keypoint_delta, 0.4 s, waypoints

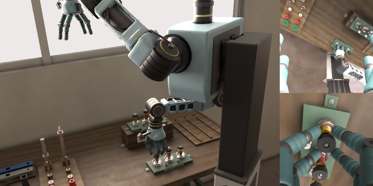R 37 695 1004, -1 100 1, -57 -1 82, 13, tips 19 -14 131, 19 15 131, -19 15 131, -19 -14 131. L -274 171 1112, 0 100 0, 60 0 80, 112, tips 19 66 131, 19 -66 131, -19 -66 131, -19 66 131. Base. Camera 777, -2 37 93, 100 5 0

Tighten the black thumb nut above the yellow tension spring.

R500500502521501530485501464t500500500i500500500m500500500r500500500 L500500500500500501500500501 B500500500
